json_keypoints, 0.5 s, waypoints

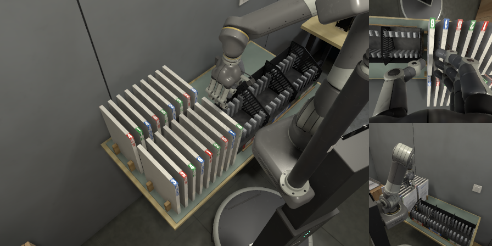R 331 184 402, -4 5 -100, -29 95 6, 22, tips 0 -24 176, 30 21 178, 0 21 178, -30 21 178. Base. Camera -269 612 1261, 53 -23 -82, -42 -91 -2
{"arm": {"points": [335.7, 178.2, 521.3, 337.2, 163.8, 400.3, 324.8, 203.9, 402.7], "thumb": [0.0, -24.0, 175.6], "index": [30.3, 21.3, 177.9], "middle": [0.0, 21.3, 177.9], "ring": [-30.3, 21.3, 177.9]}, "base": [0.0, 0.0, 0.000]}

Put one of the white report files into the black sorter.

{"arm": {"points": [325.5, 184.3, 523.6, 329.1, 171.1, 402.5, 316.4, 211.2, 405.1], "thumb": [0.0, -24.0, 175.7], "index": [30.3, 21.6, 177.6], "middle": [0.0, 21.6, 177.6], "ring": [-30.3, 21.6, 177.6]}}
